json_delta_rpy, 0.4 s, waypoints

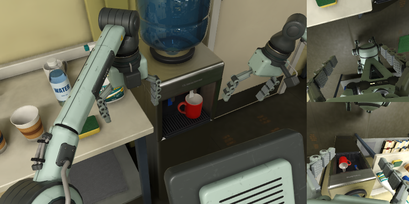R 434 -248 1043, 13 27 -95, 15 95 29, 116. L 475 83 1111, 0 0 -100, 0 -100 0, 116. Camera 40 210 1587, 65 -28 -71, -43 -90 -3

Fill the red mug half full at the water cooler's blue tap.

{"right": {"position": {"x": 34.1, "y": 6.4, "z": -3.1}, "rotation": {"roll": 21.6, "pitch": -3.7, "yaw": -13.3}}, "left": {"position": {"x": -0.1, "y": -0.4, "z": 0.2}, "rotation": {"roll": 0.1, "pitch": 0.0, "yaw": 0.0}}}
